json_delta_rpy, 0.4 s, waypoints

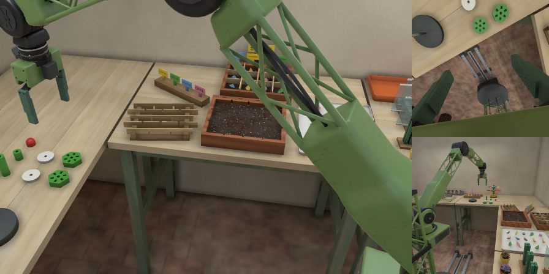R 987 -56 287, 0 0 -100, 0 -100 0, 104. Base. Camera 285 564 831, 32 -73 -60, -91 -41 1

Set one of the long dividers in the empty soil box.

{"arm": {"position": {"x": 0.0, "y": 0.1, "z": -0.1}}, "base": {"forward": -31.7, "left": -8.7, "turn_left": -13.2}}
